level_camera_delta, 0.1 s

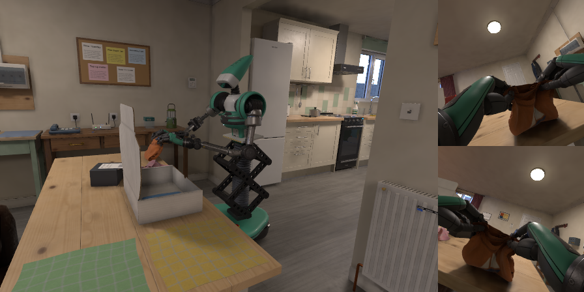R -390 309 1536, -42 51 -75, -51 -82 -27, 0, tips 21 62 119, 20 82 129, 2 47 125, -13 68 122, -27 71 109. L -344 306 1452, -86 50 8, 50 82 27, 0, tips 25 -68 113, 21 -84 128, 6 -42 122, -12 -68 121, -28 -72 109. Base. Camera 1205, 1 21 98, 100 -3 0

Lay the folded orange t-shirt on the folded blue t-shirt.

R496484498505500492500t499520487i500495499m503491495r500498499l500500500 L497485498504500492500t495493495i500505500m499503497r500502500l500500500
